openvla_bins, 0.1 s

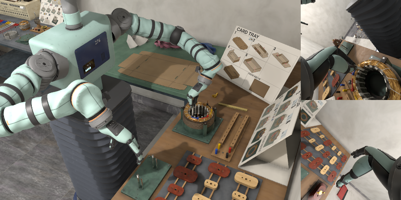R -70 148 799, 7 79 61, 85 27 -45, 81, tips 13 -10 103, 18 89 104, 3 90 105. L 192 25 1285, 4 80 59, 75 -41 52, 0, tips 12 -32 105, 14 -44 105, 6 -37 59. Base. Camera 1765, -7 -79 -61

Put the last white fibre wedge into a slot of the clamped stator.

128 128 128 128 128 128 255 128 128 128 128 128 128 128 128 128 127 129 128 128 128 128 0 128 128 128 128 128 128 128 128 128 128 128 128
